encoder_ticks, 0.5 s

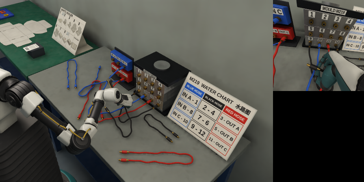R joints 0 53 110 37 -64 67, 483 -429 931, 22 36 -91, 78 -63 -6, 2, tips 17 33 107, 19 57 109, 7 45 63, -10 43 56, -22 42 51. Torso joints 363. Base. Camera -530 -1052 2010, 68 36 -64, 47 -88 1
2045,2651,3305,2466,1324,2813,2,17,33,107,19,57,109,7,45,63,-10,43,56,-22,42,51,363,0,0,2048

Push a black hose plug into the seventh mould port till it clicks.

2109,2544,3279,2260,1211,2980,0,20,54,94,22,38,95,7,45,62,-10,43,55,-21,41,51,363,0,0,2048
